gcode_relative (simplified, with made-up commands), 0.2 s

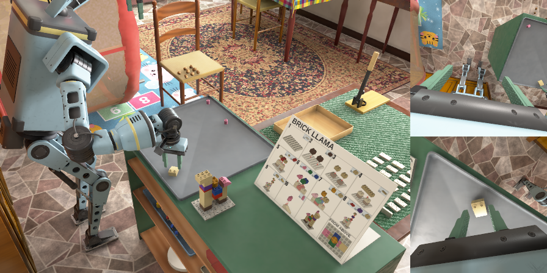R 256 -606 54, 0 0 -100, -70 71 0, 43. L 431 16 417, 0 0 -100, 0 -100 0, 110. Base. Camera -220 -1573 1036, 43 66 -62, 84 -54 0

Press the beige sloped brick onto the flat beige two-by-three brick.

T1 G91 G1 X0.9 Y1.1 Z-13.4 A-0.3 B0.2 C0.4 S43.1
